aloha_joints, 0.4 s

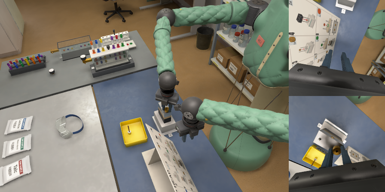R joints 92 16 -97 93 91 -83 -155, 766 116 981, 0 0 -100, -78 63 0, 25. L joints 116 56 -122 108 100 -76 -39, 749 348 1038, 0 0 -100, -100 -7 0, 29. Torso joints 688. Camera 1017 800 1863, -13 -67 -73, -96 26 -6
[2.030, 0.977, -2.133, 1.883, 1.751, -1.326, -0.682, 0.26, 1.606, 0.288, -1.690, 1.621, 1.591, -1.455, -2.701, 0.23, 0.688]

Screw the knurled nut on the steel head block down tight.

[2.034, 0.977, -2.131, 1.883, 1.755, -1.330, -0.683, 0.26, 1.613, 0.287, -1.692, 1.620, 1.599, -1.454, -1.877, 0.19, 0.684]
